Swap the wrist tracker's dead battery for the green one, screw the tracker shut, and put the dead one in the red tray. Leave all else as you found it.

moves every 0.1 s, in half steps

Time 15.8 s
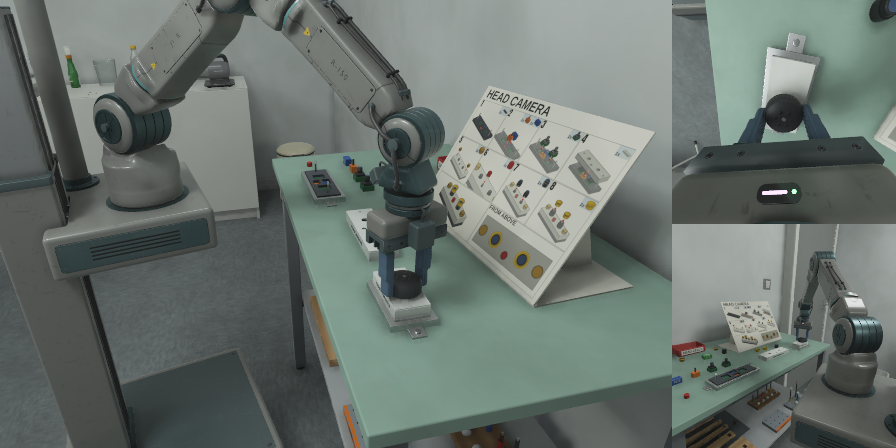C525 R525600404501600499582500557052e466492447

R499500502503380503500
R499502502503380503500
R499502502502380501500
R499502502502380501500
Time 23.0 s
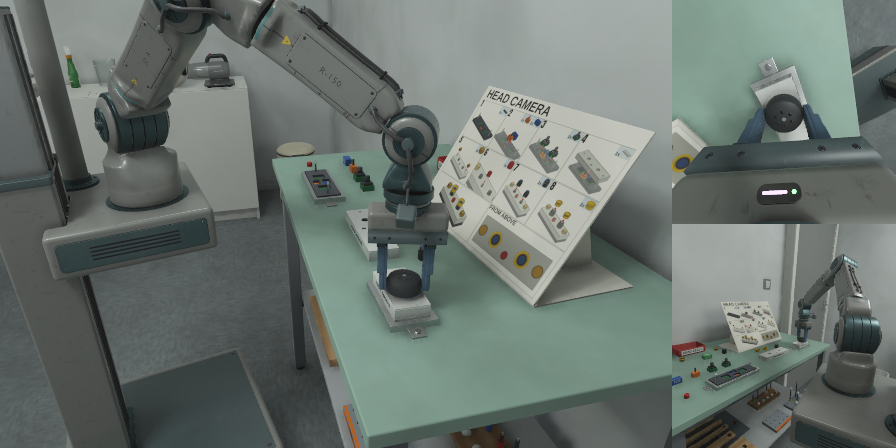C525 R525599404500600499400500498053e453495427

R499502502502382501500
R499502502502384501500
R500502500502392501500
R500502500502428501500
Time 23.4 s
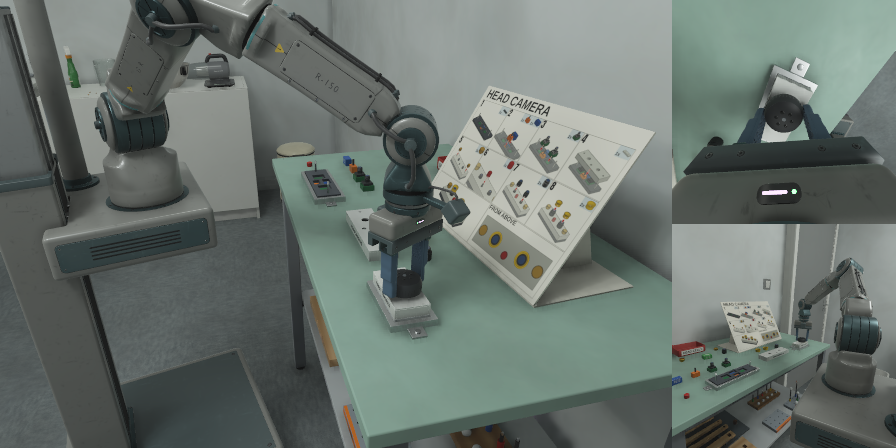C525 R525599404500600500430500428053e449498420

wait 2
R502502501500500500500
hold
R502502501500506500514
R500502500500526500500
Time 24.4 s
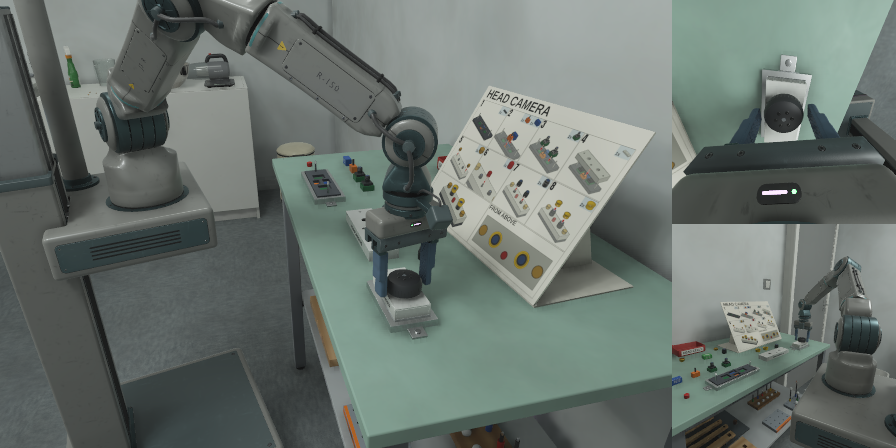C525 R525600404500600500405500468067e451496424

R500498500500618500500e516488528
R498500499498618499500
R500500500497618500500
R502498501499618502500
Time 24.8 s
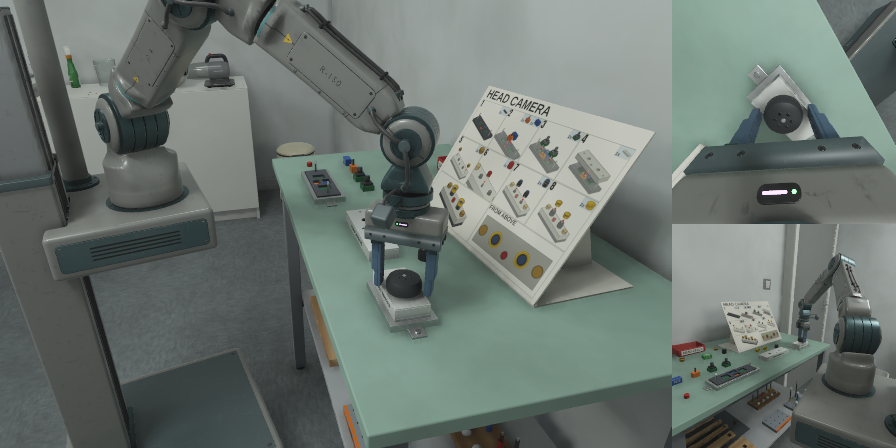C525 R525599404500600499413500549067e455494430

R500500500500618500500
R498500499500618500500
R498500499500618500500
R500500500500618500500
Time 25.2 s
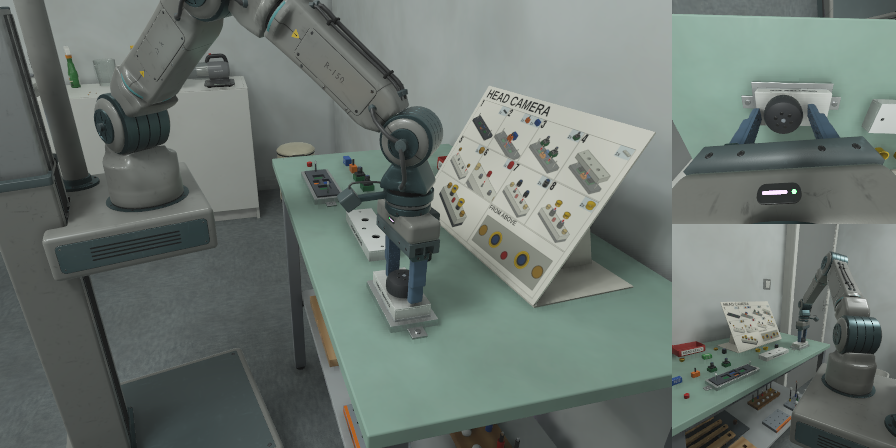C525 R525599404500600500467500594067e459492437

R498500499497618500500e517496527
R500500500499618502500
R500500500500618500500
R500500500500618500500
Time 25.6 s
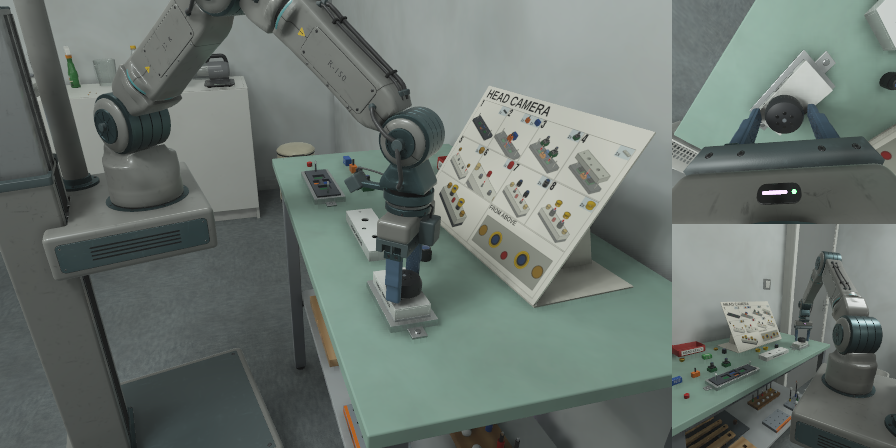C525 R525599404500600500548500588067e463492442

R499498502498616499500
R499500502499616502500
R500500500500618500500
R500500500500618500500
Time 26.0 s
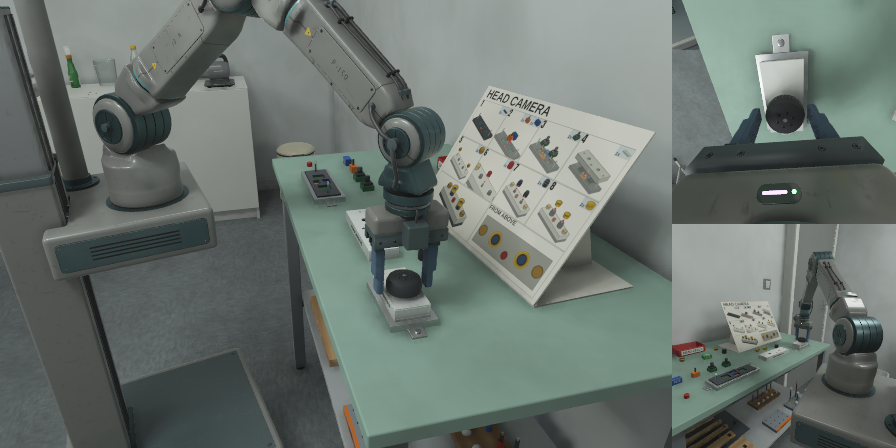C525 R525599404500600501599500514067e467493449

R500500500498618499500
R500500500499618502500
R500500500499618502500
R498500499499618502500
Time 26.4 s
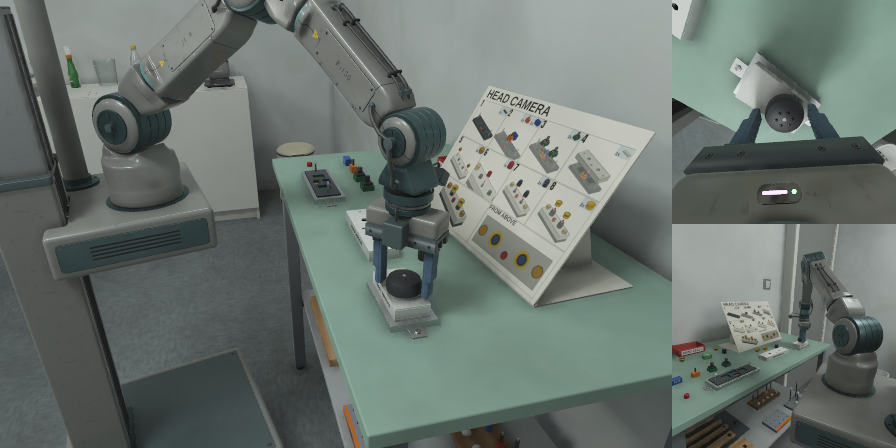C525 R525599404500600500577501436067e471494456

R500500500498610499500
R500500500498572499500
R500500500
hold
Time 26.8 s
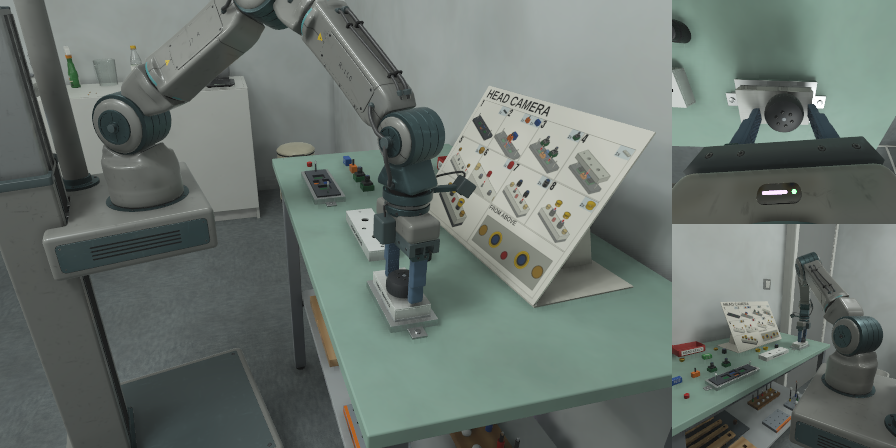C525 R525599404500600500534500406067e474496460

hold
R500500500500474500460
R500500500500446500460
R500500500502416501460
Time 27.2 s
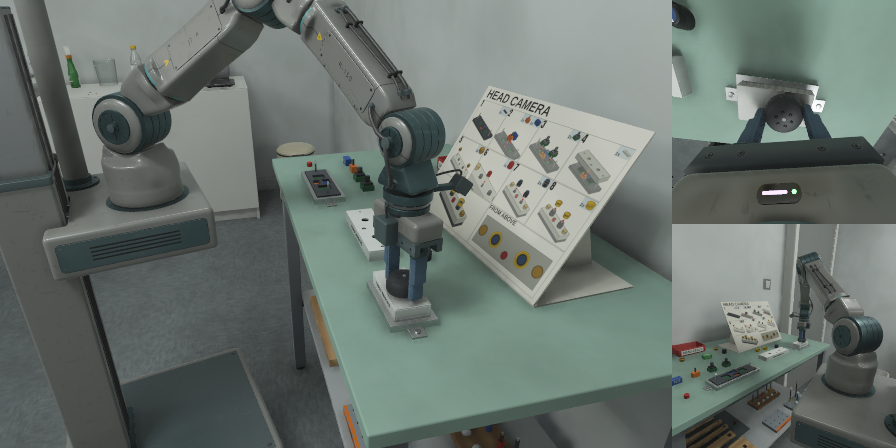C525 R525599404500600500550500413053e473495459

R499500502502396501490
R499500502502384501490e476486463
R499500502503382500490
R499500502503382500500
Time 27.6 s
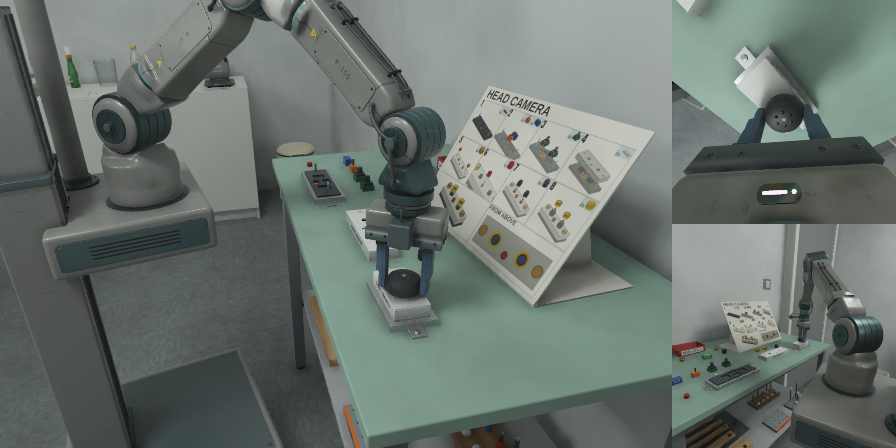C525 R525599404500600500596500473053e469493452

R499500502502382501500
R499500502502382501500
R499500502502382501500
R497500500502382501500
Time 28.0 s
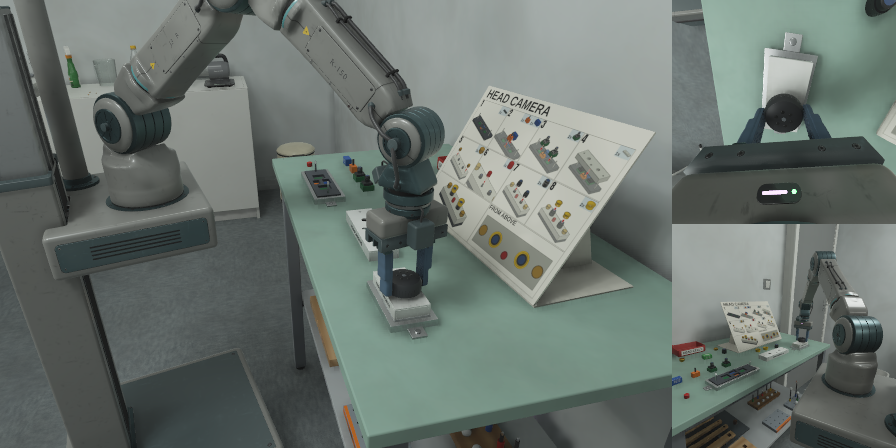C525 R525599404501600500585500553053e465492446

R497500500502382501500
R497500500500382503500
R497500500500382503500
R497500500500382503500
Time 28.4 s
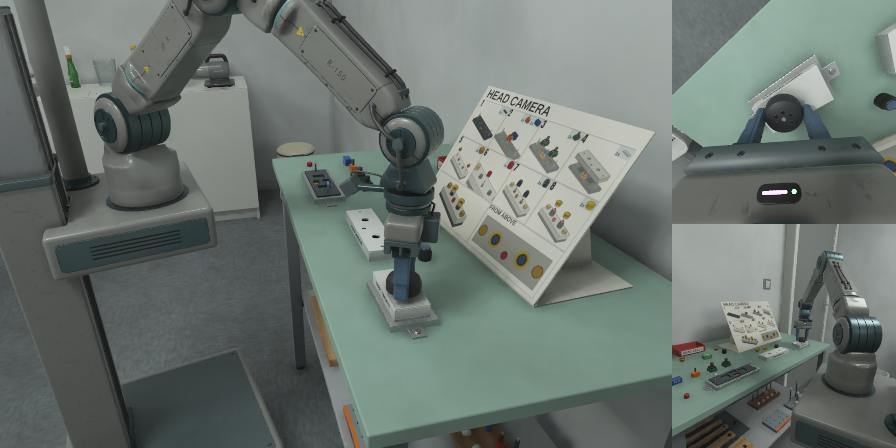C525 R525599404500600500518500598053e461492440

R497502500502382501500
R497502500502382501500
R497500500502382501500
R498502499502382501500
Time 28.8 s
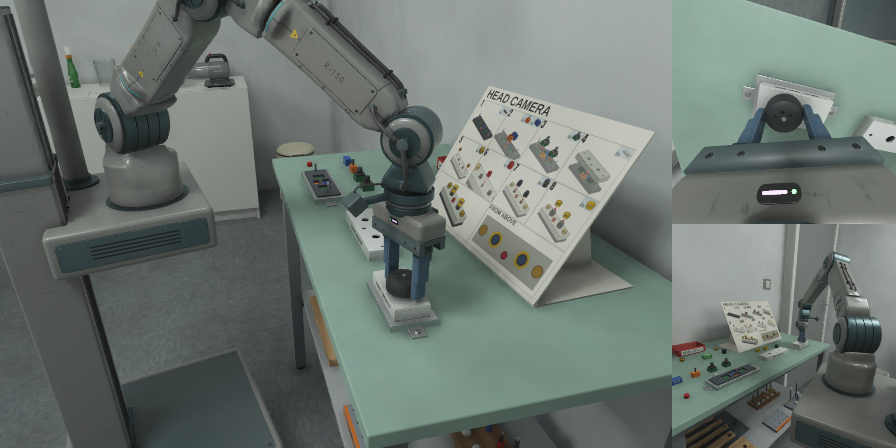C525 R525599404500600500439500580053e457493434

R498502499502382501500e478514461
R498502499502382501500
R498502499502382501500
R498502499502382501500
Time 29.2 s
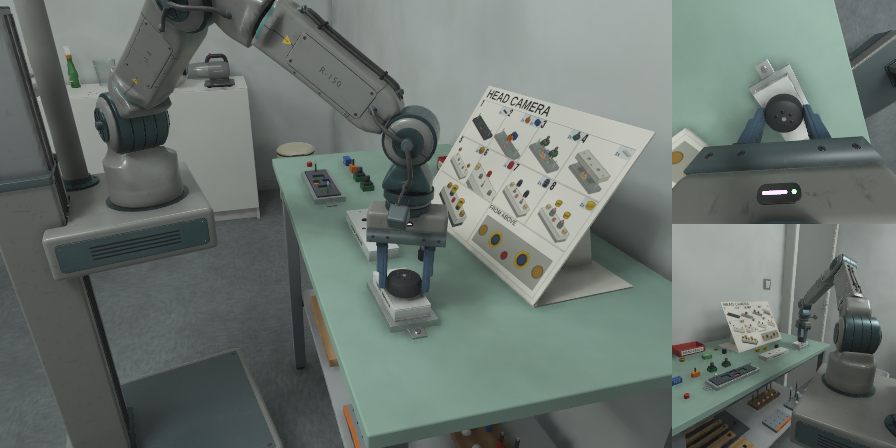C525 R525599404500600500400500509053e453495426

R498502499500382500500
R500502500500382500500
R500502500502390501500
R500502500502428501500
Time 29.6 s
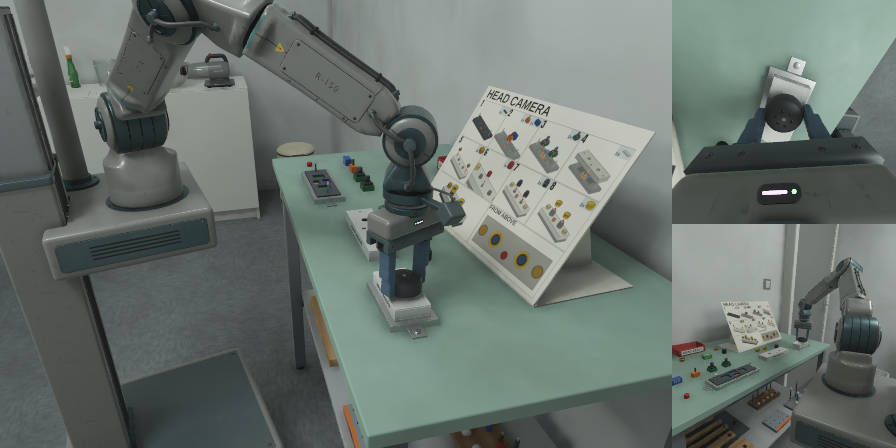C525 R525599404500600500420500441053e449498420

R500502500500470500500
hold
hold
R501502498499526502514
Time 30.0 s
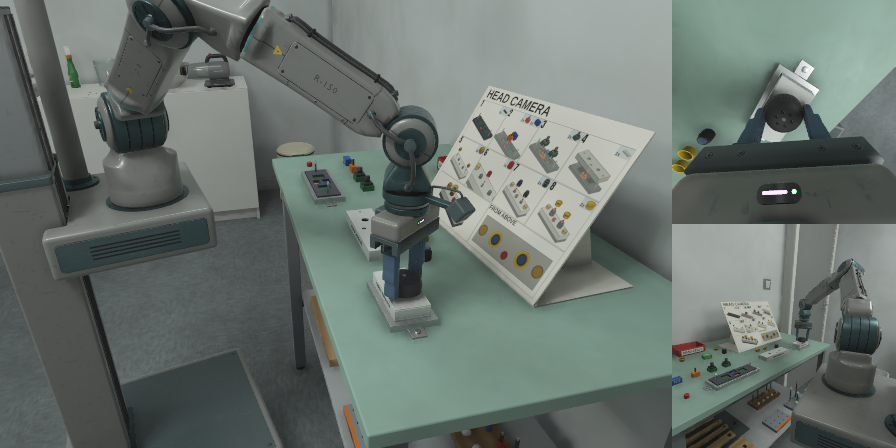C525 R525599404501600500435500424053e448499419

R501502498499554502500
R502500501500586500500
R499498502500606500500
R499498502500616500500e516486528
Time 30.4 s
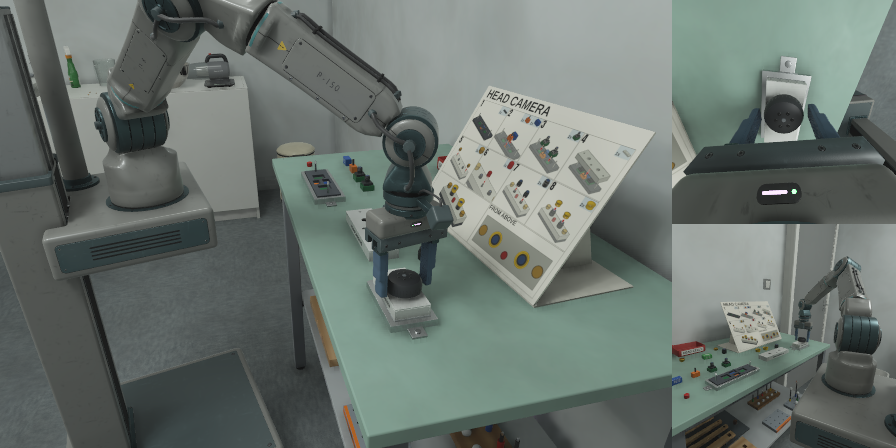C525 R525599404500600500405500468067e451496423

R502500501499618502500
R500500500499618502500
R500500500497618500500
R498498499498620499500
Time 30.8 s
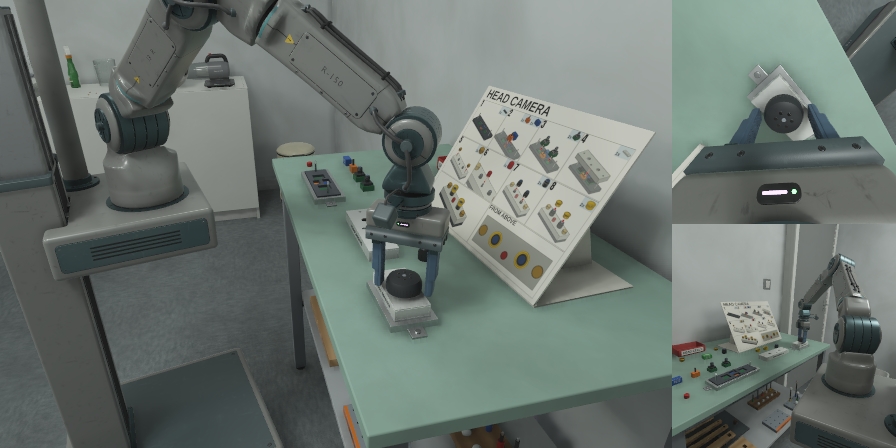C525 R525599404500600500413500549067e455494430

R498500499500620500500
R500500500500618500500
R502500501499618502500
R499498502499618502500e517496527
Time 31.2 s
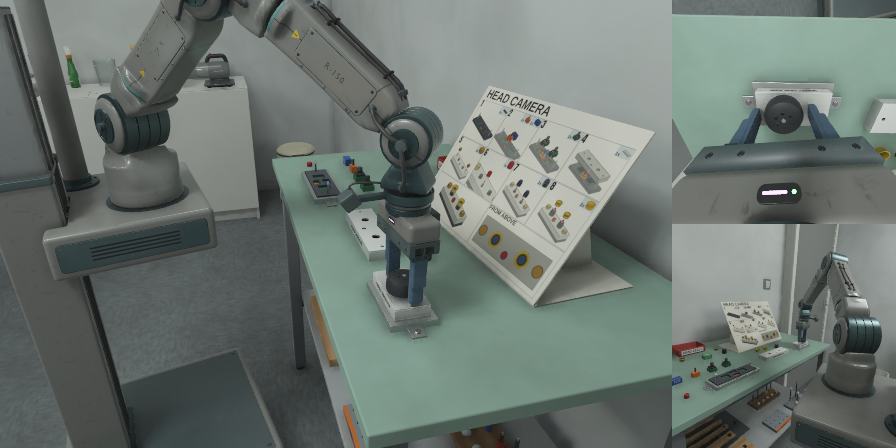C525 R525599404500600500468500595067e459492437

R498500499498618499500
R498500499498618499500
R500500503500618500500
R500500503500618500500
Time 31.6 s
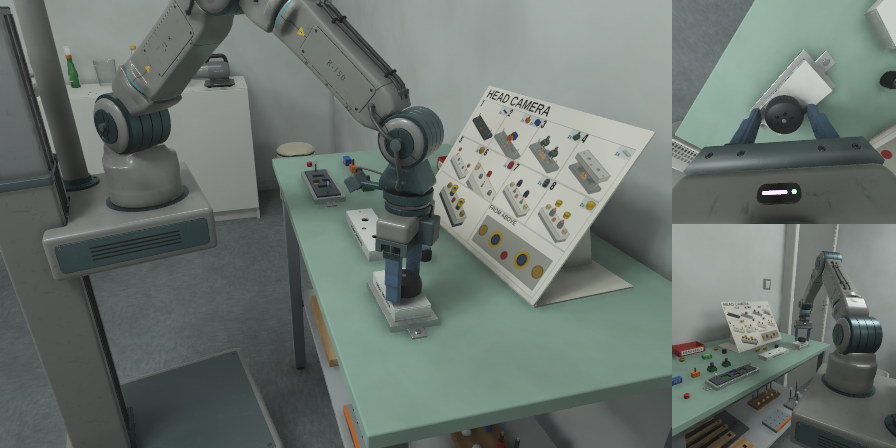C525 R525599404500600500557500582067e463492443

R498500499500618500500
R498500499499618502500
R500500500499618502500
R502500501500618500500
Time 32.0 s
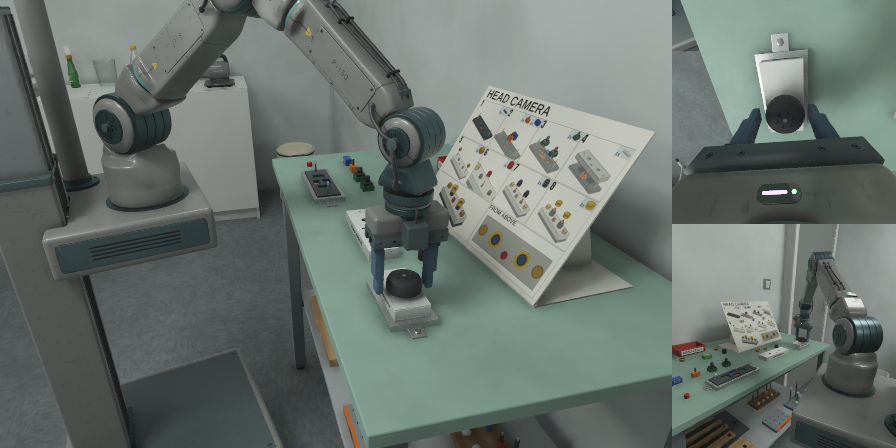C525 R525599404500600500599500513067e467493450

R500500500498618499500
R498500499498618499500
R499500502499618502500
R500500500500620500500e517510527
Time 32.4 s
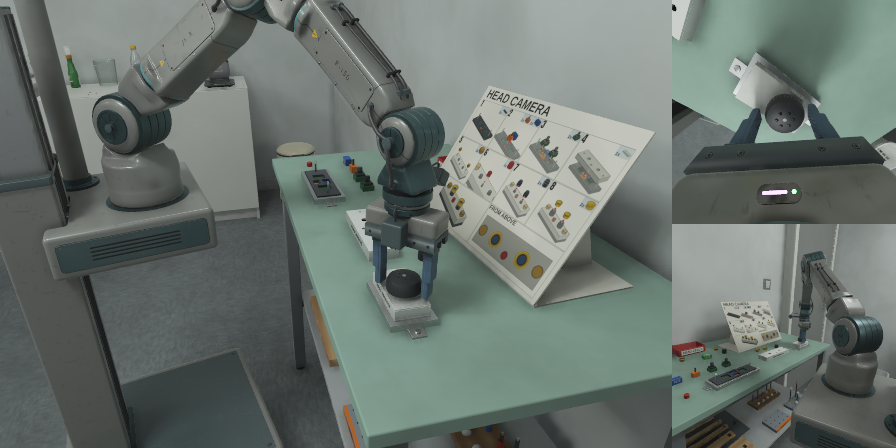C525 R525599404500600500576500435067e471494456

R500500500500612500500
R498500499498572499500
R500500500499528502500
R500500500
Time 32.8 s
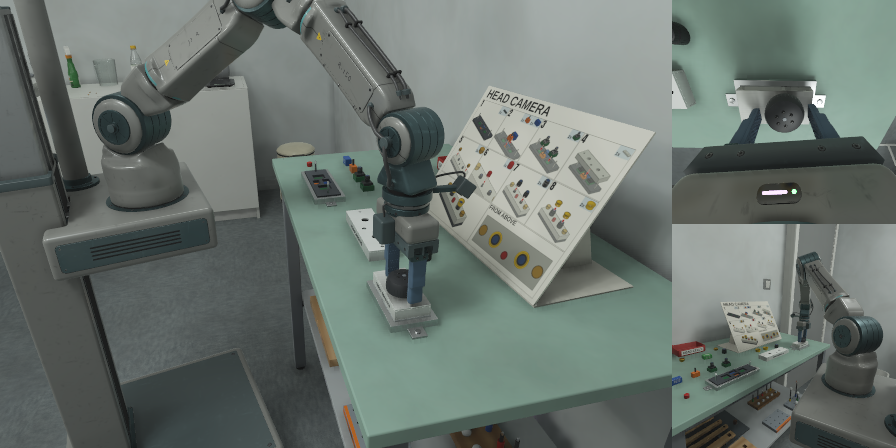C525 R525599404501600500533500406067e474496460

hold
R500500500500494500460
R500500500500474500460
R500500500500448500460
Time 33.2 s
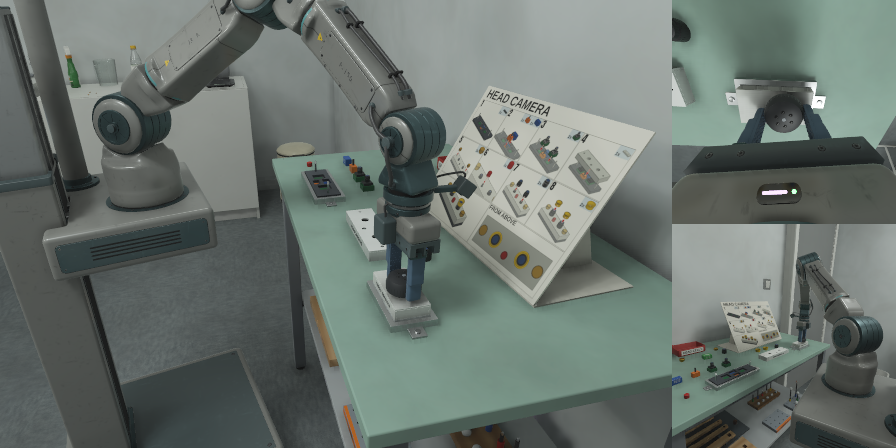C525 R525599404500600500539500408053e474496459

R499500502501418498490
R499500502501396498490
R499500502502384501490
R499500502502380501500
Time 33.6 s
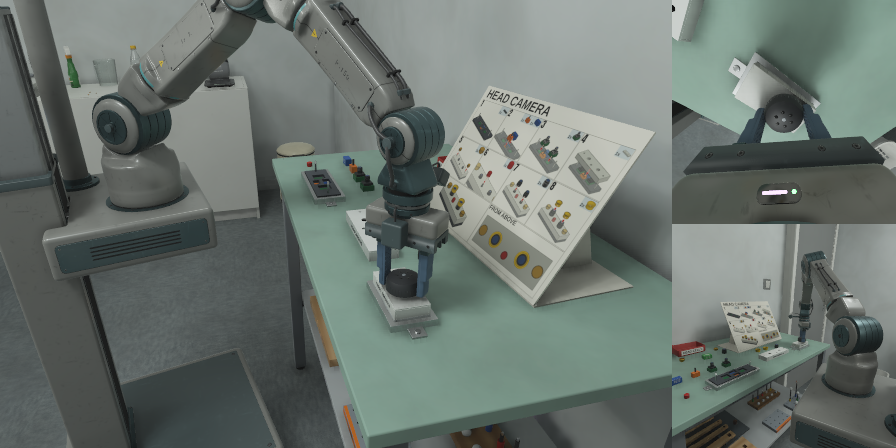C525 R525599404500600500588500452053e470494455

R499500502502380501500
R499500502503382500500
R499500502502382501500
R496500502502382501500
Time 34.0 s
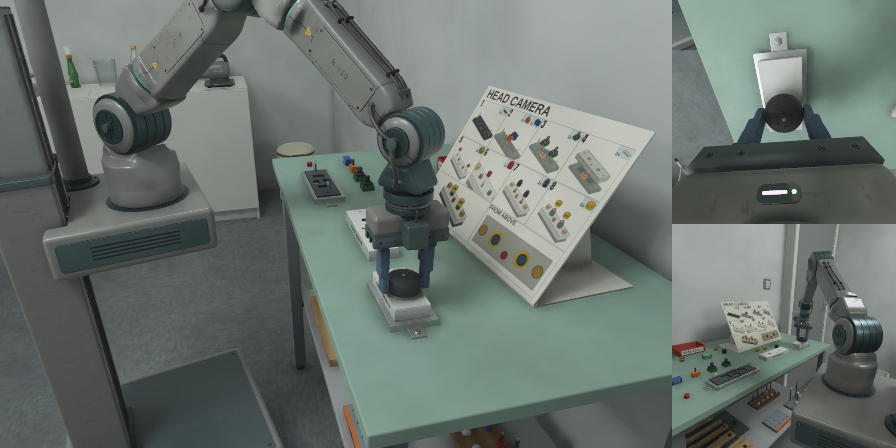C525 R525599404501600500594500533053e466492448

R496500502502382501500
R496502502503382503500
R496502502502380504500
R496502502500380503500e478502461
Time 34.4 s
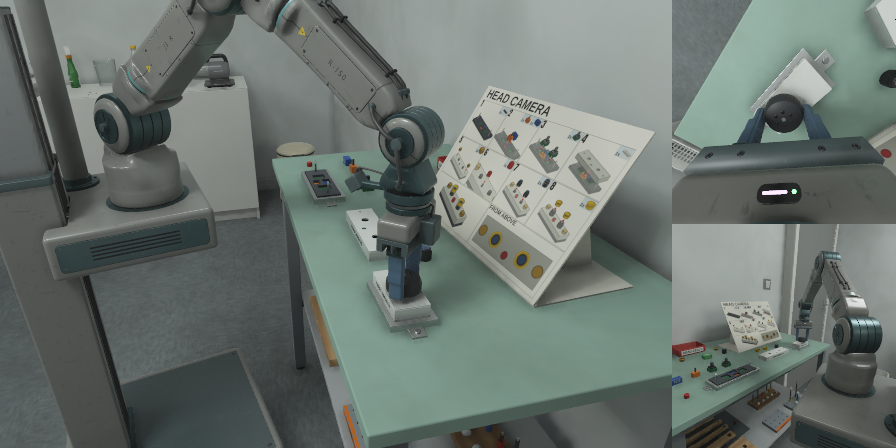C525 R525599404500600500539500592053e462492442

R494502501502382501500
R494502501502382501500
R496502499502382501500
R496502499500382503500
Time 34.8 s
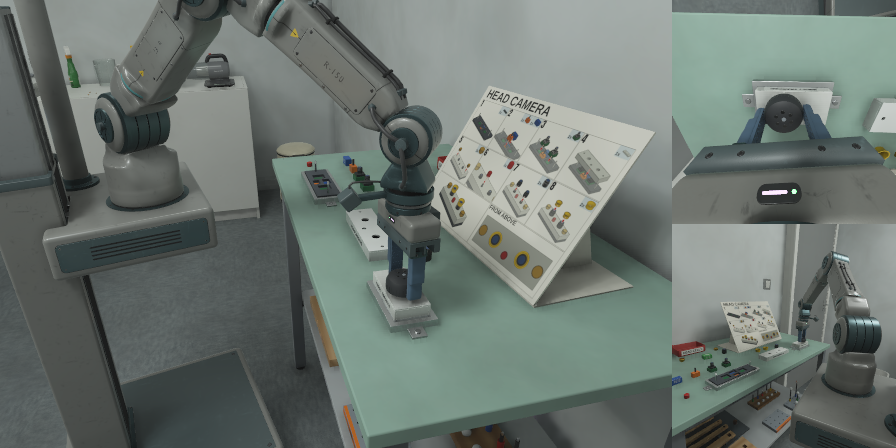C525 R525599404501600500467501594053e458492434

R496502499500382503500
R496502499502382501500
R496502499502382501500
R497502497502382501500
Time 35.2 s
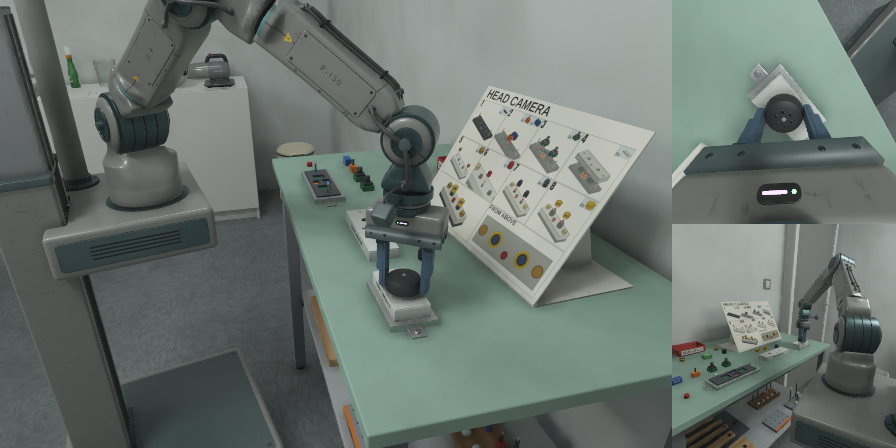C525 R525599404501600500408501540053e454494428

R497502497502380501500
R497502497502382501500
R498502499499382502500
R498502499499390502500
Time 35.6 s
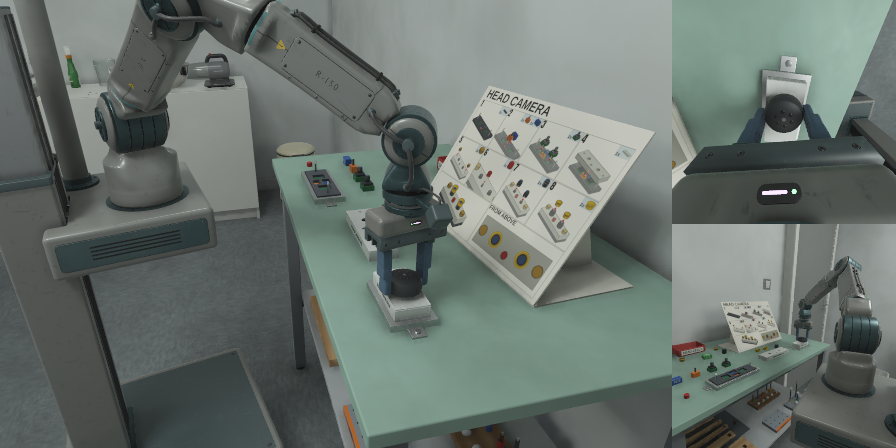C525 R525599404501600500414500449053e450497422

R498502499502428501500
R498502499502470501500
hold
hold
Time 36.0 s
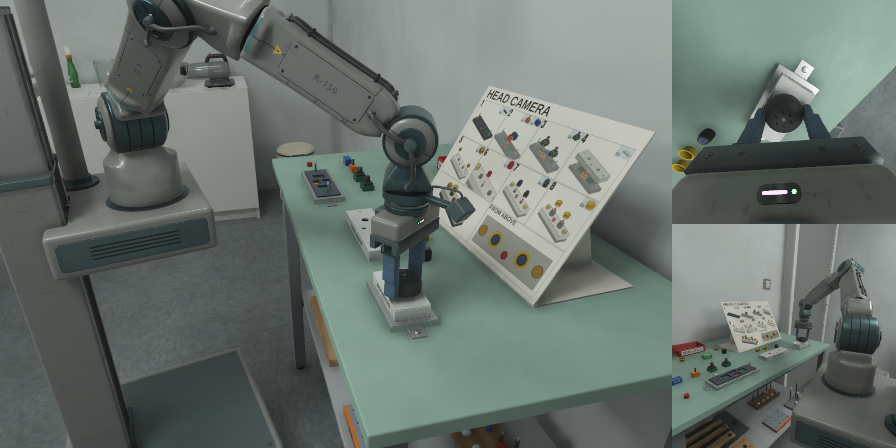C525 R525599404501600500435501424053e448498419

R500502500499526502514e503500503
R500502500499554502500
R500500500500586500500
R500498500500606500500
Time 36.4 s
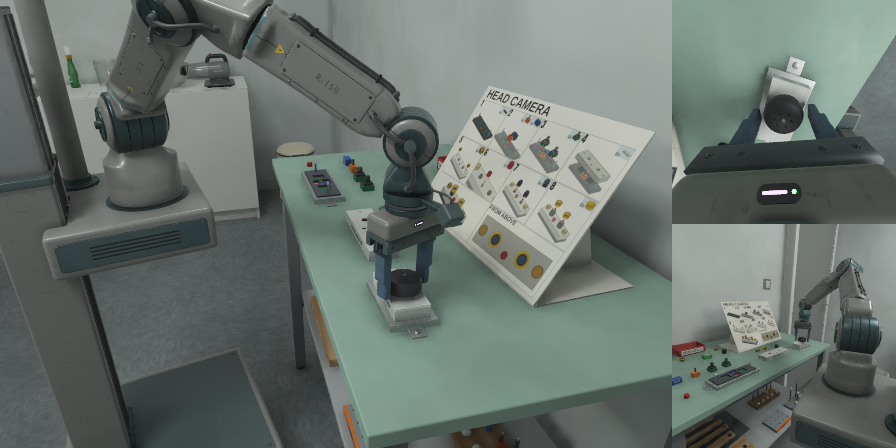C525 R525599404500600500413500450067e450497421

R499500502500616500500
R500500500499618502500
R499500502499620502500
R500498500497620500500
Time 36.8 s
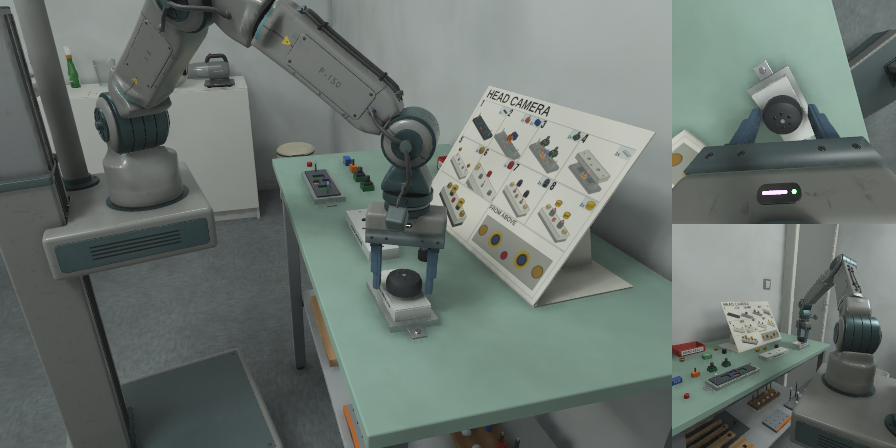C525 R525599404500600500405500530067e454494428

R500498500498620499500
R500500500500618500500
R500500500500618500500
R500500500499618502500
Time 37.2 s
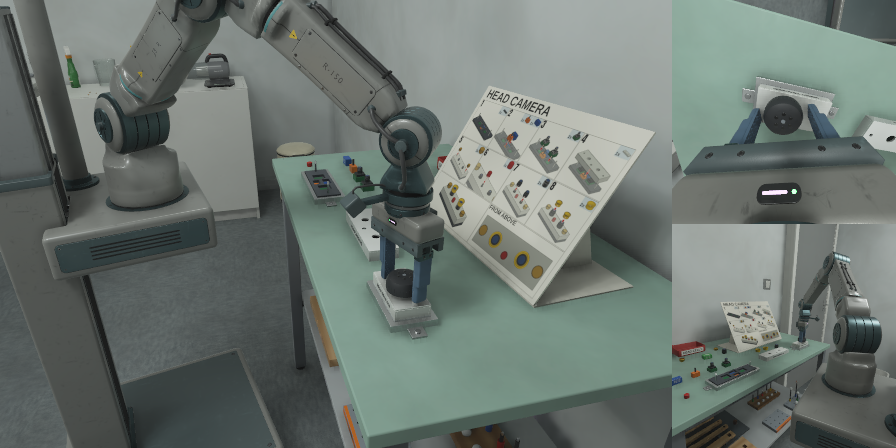C525 R525599404500600500459500591067e458492435

R500498500500620500500e516496528
R500500500500620500500
R498500499500618500500
R500500503499618502500
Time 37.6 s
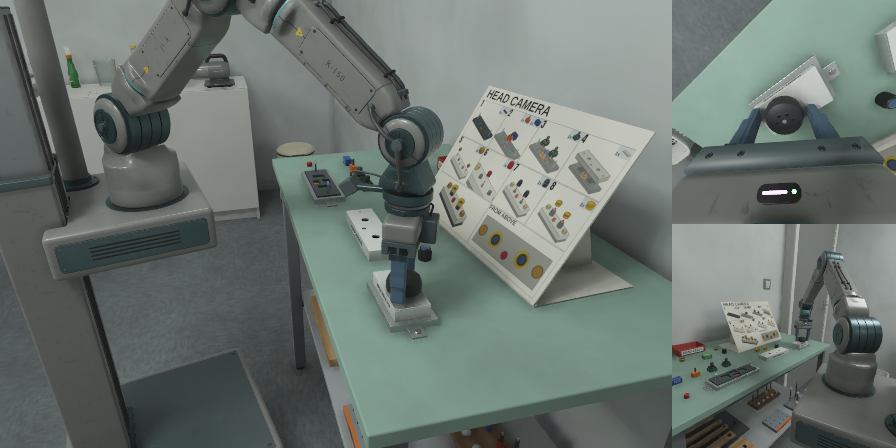C525 R525599404500600500540500592067e462492441

R500500500499618502500
R500500500497618500500
R500500500498620499500
R499498502498620499500
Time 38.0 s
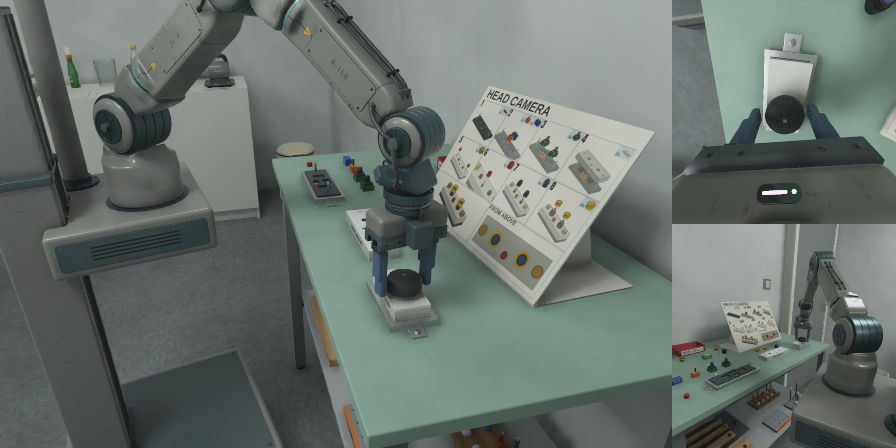C525 R525599404500600500595500531067e466492449

R500500500500618500500e515506525
R500500500500618500500
R500500500500618500500
R500498500500620500500
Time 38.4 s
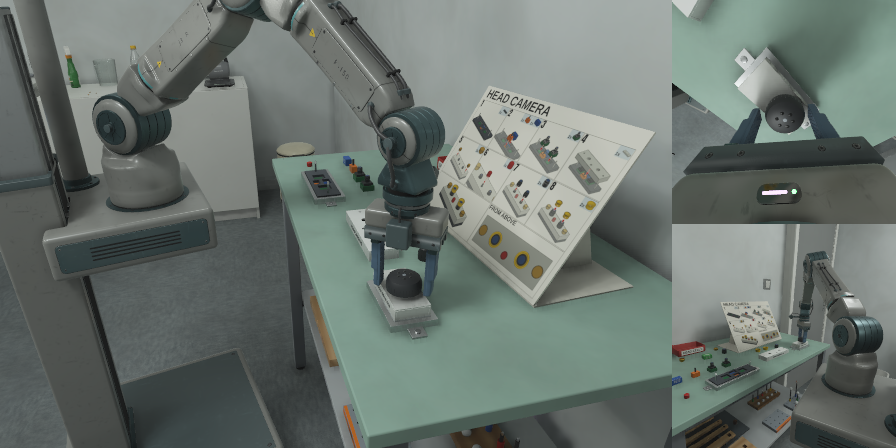C525 R525599404500600500587500450067e470494454

R500500500499620502500
R500500500497612500500
R500500500498572499500
hold
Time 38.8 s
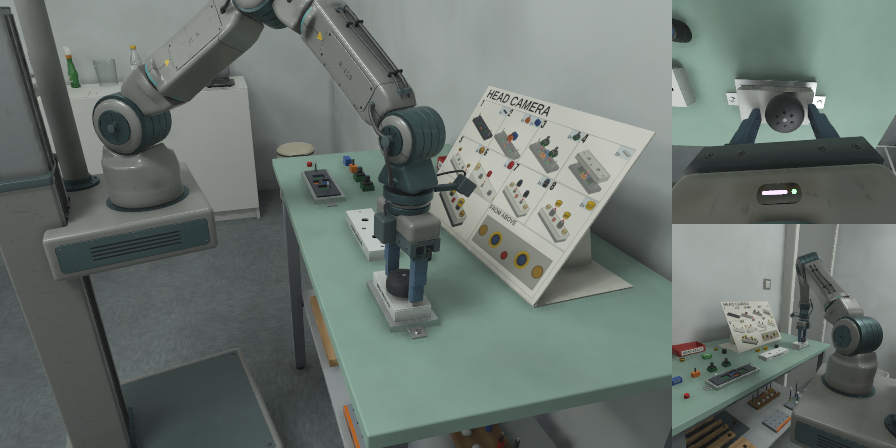C525 R525599404500600500532500405067e474496460

R498500499500504500500
hold
hold
R500500500500500500460
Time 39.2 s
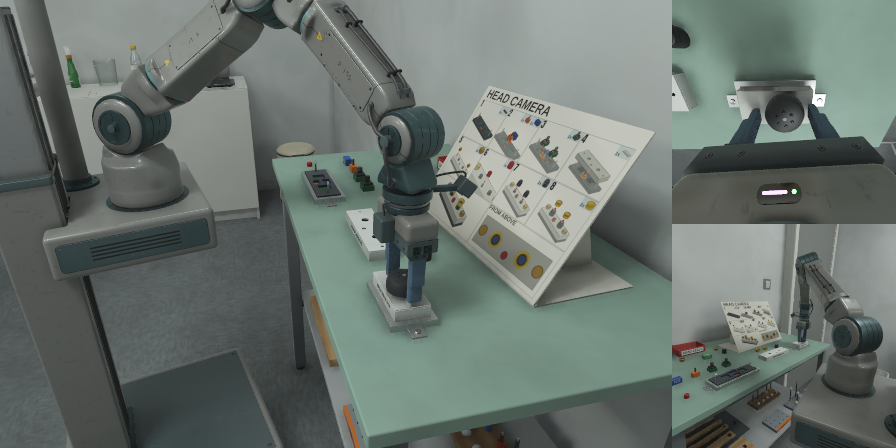C525 R525599404500600500530500405067e474496460

R500500500500500500460
R500500500500500500460
R500500500500500500490
R500500500500492500490
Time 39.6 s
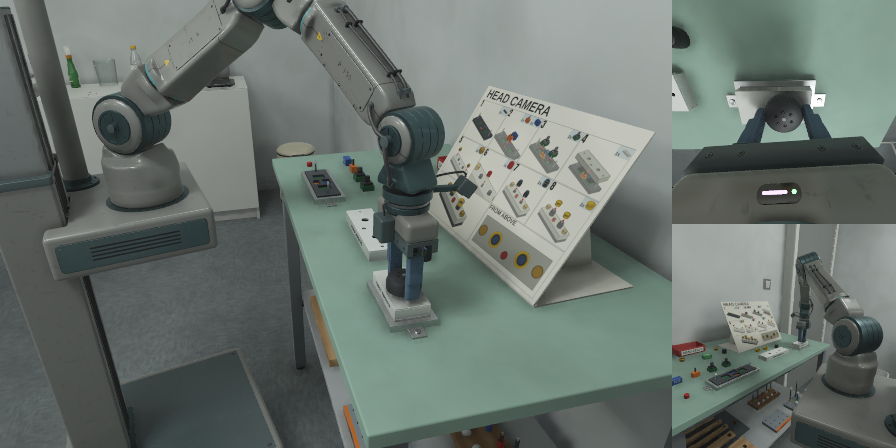C525 R525599404501600500530500405053e474496460

R500500500500450500490
R500500500502406501500
R500500500502380501500
R499500502502376501500
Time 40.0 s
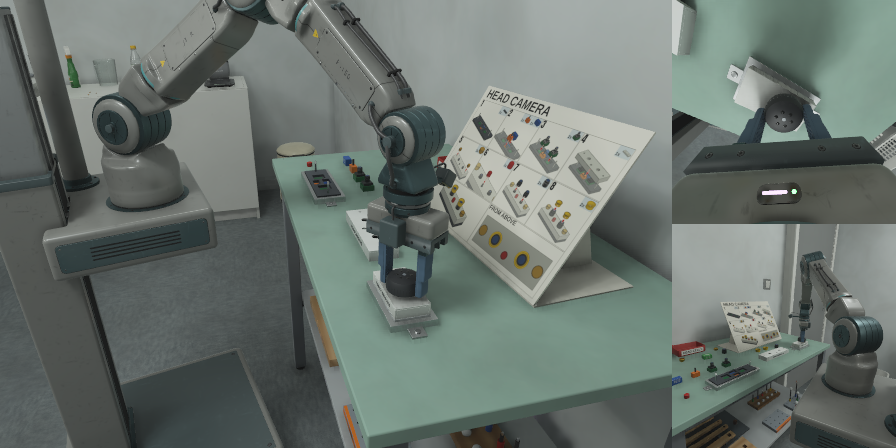C525 R525599404500600500575500434053e471494456

R499500502502376501500
R499500502502376501500
R499500502502376501500
R496500502502376501500
